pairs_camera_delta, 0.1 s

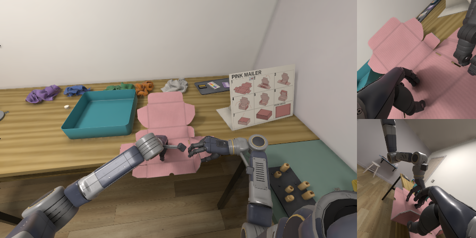R 78 161 619, -63 52 57, -77 -51 -38, 54, tips 15 12 124, 24 81 126, 7 81 125, -10 40 67, -21 39 60. L -70 159 683, 0 73 69, -4 69 -73, 46, tips 15 -17 124, 24 -79 125, 7 -76 125, -10 -40 66, -21 -39 59. Base. Head -10 43. Camera 603, 0 -73 -69

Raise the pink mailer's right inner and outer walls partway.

R: position x=+0 y=+0 z=+1 rotation rx=-0.1 ry=+0.1 rz=-0.1 grip=+1 thumb thumb_x=+0 thumb_y=+0 thumb_z=+0 index index_x=+0 index_y=+0 index_z=+0 middle middle_x=+0 middle_y=+0 middle_z=+1 ring ring_x=+0 ring_y=+0 ring_z=+0 little little_x=+0 little_y=+0 little_z=+0 | L: position x=-1 y=+15 z=+6 rotation rx=-1.8 ry=-0.3 rz=+0.0 grip=-15 thumb thumb_x=+0 thumb_y=-1 thumb_z=+0 index index_x=-1 index_y=+4 index_z=+0 middle middle_x=-1 middle_y=+3 middle_z=+2 ring ring_x=+0 ring_y=+0 ring_z=+0 little little_x=+0 little_y=+0 little_z=+0 | base forward=+0 left=+0 turn_left=+0.0 | head pan=-0.1 tilt=+0.0
